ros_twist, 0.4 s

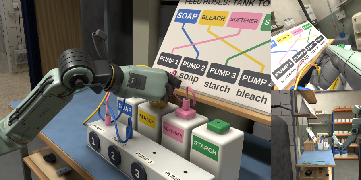R 719 271 201, 2 89 -45, 100 -3 0, 12, tips 22 34 129, 23 78 131, 8 53 89, -14 49 80. Base. Camera 904 -453 443, -31 89 -32, 94 33 0

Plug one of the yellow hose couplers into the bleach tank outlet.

twist: {linear: {x: 0.000, y: 0.000, z: 0.000}, angular: {x: 0.00, y: 0.00, z: 0.00}}
gripper: {position: 0.004}
thumb: {thumb_x: 0.000, thumb_y: 0.011, thumb_z: 0.000}
index: {index_x: 0.003, index_y: -0.017, index_z: 0.000}
middle: {middle_x: 0.000, middle_y: 0.000, middle_z: 0.000}
ring: {ring_x: 0.000, ring_y: 0.000, ring_z: 0.000}
cmd_vel: {linear: {x: 0.000, y: 0.000}, angular: {z: 0.000}}
